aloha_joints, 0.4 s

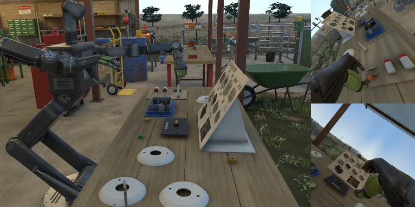R joints 56 140 -68 135 -136 -20 -120, 330 -400 245, 67 19 -71, 69 19 70, 70, tips 15 5 125, 21 89 126, 4 89 125, -12 90 122, -27 91 108. L joints 86 50 -81 56 120 -81 -72, 560 339 69, -1 -1 -100, -25 97 -1, 18, tips 15 -24 124, 15 -69 125, 6 -44 74, -9 -40 66, -21 -39 60. Torso joints 308. Base. Camera 636 -1460 460, -12 95 -29, 99 12 -3
[1.495, 0.881, -1.413, 0.974, 2.097, -1.418, -1.256, 0.18, 0.015, -0.024, 0.124, 0.015, -0.069, 0.125, 0.006, -0.044, 0.074, -0.009, -0.040, 0.066, -0.021, -0.039, 0.060, 0.980, 2.445, -1.181, 2.356, -2.377, -0.353, -2.093, 0.72, 0.015, 0.005, 0.125, 0.021, 0.089, 0.126, 0.004, 0.089, 0.125, -0.012, 0.090, 0.122, -0.027, 0.091, 0.108, 0.308, 0.000, 0.000, 0.000]

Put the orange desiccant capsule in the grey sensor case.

[1.422, 0.872, -1.401, 0.962, 2.092, -1.373, -1.306, 0.18, 0.015, -0.025, 0.124, 0.015, -0.069, 0.125, 0.006, -0.044, 0.074, -0.010, -0.040, 0.066, -0.021, -0.039, 0.060, 0.980, 2.445, -1.181, 2.356, -2.377, -0.353, -2.093, 0.72, 0.015, 0.005, 0.124, 0.021, 0.089, 0.126, 0.004, 0.089, 0.125, -0.012, 0.090, 0.122, -0.028, 0.092, 0.108, 0.308, 0.000, 0.000, 0.000]
